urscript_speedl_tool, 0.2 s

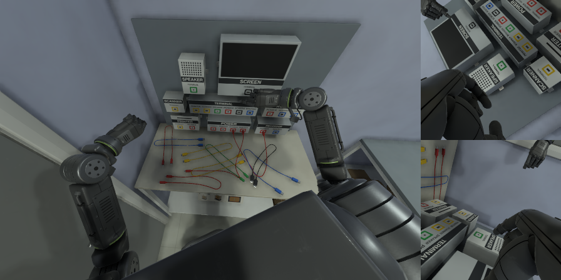R 170 340 474, -26 42 87, -96 0 -29, 61, tips 13 -11 103, 13 89 104, 5 37 63, -9 34 56, -18 33 50. L -270 340 343, -41 17 89, -91 0 -42, 10, tips 14 -23 90, 14 -56 91, 6 -36 62, -8 -33 55, -18 -33 50. Base. Head -22 52. Camera 1594, 0 79 61, 100 0 0

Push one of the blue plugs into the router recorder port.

speedl(in_tool([0.001, -0.006, 0.001, 0.00, 0.00, 0.00]), a=5) # right
rq_move(63) # right
set_thumb([0.000, 0.000, 0.000]) # right
set_index([0.000, 0.000, 0.000]) # right
set_middle([0.000, 0.000, 0.000]) # right
set_ring([0.000, 0.000, 0.000]) # right
set_little([0.000, 0.000, 0.000]) # right
speedl(in_tool([-0.001, -0.006, -0.001, 0.00, 0.00, 0.00]), a=5) # left
rq_move(222) # left
set_thumb([0.000, 0.000, 0.000]) # left
set_index([0.000, 0.000, 0.000]) # left
set_middle([0.000, 0.000, 0.000]) # left
set_ring([0.000, 0.000, 0.000]) # left
set_little([0.000, 0.000, 0.000]) # left
set_base([0.002, 0.003, 0.01])
set_head([0.00, 0.00])
